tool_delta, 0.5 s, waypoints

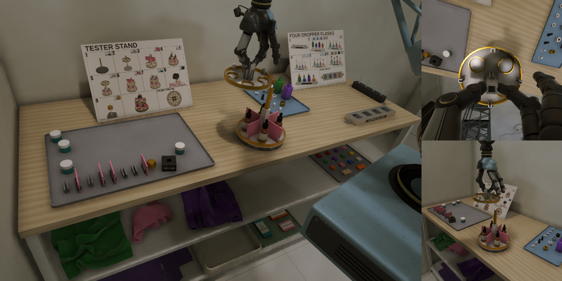R 173 360 942, 2 100 3, 78 -4 62, 17, tips 0 -21 174, 30 94 176, 0 19 177, -30 97 176. Camera 684, 6 60 80, 99 -10 0

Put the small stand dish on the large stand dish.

R462593501500500495485t500527487i500500500m500459476r500500500
